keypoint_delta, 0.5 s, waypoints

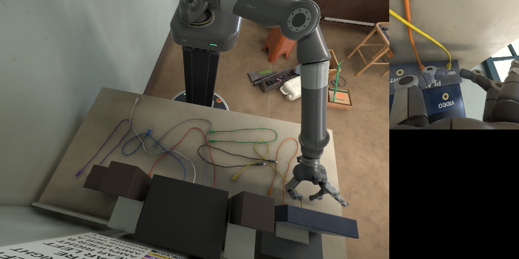R 464 803 63, 11 71 -70, 98 -20 -5, 23, tips 0 -25 157, 30 124 157, 0 22 160, -30 124 158. Base. Camera 863, 0 90 43, 100 0 0

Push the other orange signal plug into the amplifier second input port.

R440466545468514527458521512t500501500i500500500m500500500r500501498 B500500500
